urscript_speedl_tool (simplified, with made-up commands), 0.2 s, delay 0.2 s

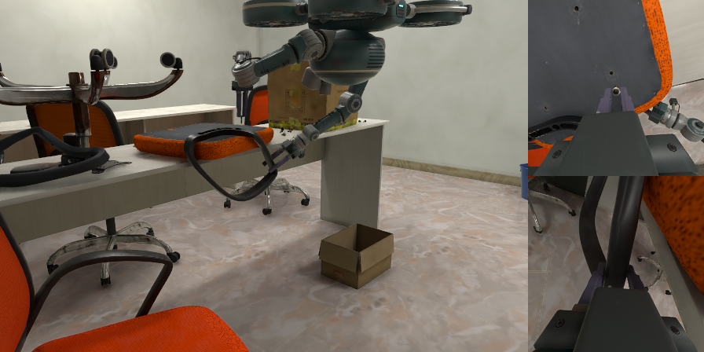R 12 401 1699, -79 57 -22, -50 -39 77, 39. L -97 187 1756, -6 99 9, 81 0 59, 15. Camera 1075, 0 25 97, 100 1 0

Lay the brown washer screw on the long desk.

right: speedl(in_tool([0.000, 0.000, 0.000, 0.00, 0.00, 0.00]), a=5)
right: rq_move(163)
left: speedl(in_tool([0.076, 0.217, 0.020, 0.06, 0.51, -0.24]), a=5)
left: rq_move(255)
